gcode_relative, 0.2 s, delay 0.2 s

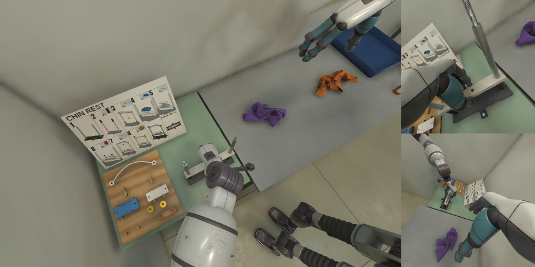R 513 -308 435, 0 0 -100, 59 81 0, 119, tips 21 -14 152, 30 130 154, 6 130 155. L 614 108 86, -1 0 -100, -93 36 1, 25, tips 22 -35 153, 34 -80 154, 9 -80 154. Base. Camera 501 276 837, 28 -29 -91, -75 -66 -2

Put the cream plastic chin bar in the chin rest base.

T2 G91 G1 X-0.5 Y0.8 Z-0.7 A0.0 B0.0 C0.0 S29.2
T2 M100 (thumb) -0.1 2.1 0.3
T2 M100 (index) 0.1 -0.9 0.2
T2 M100 (middle) 0.0 -1.3 0.2
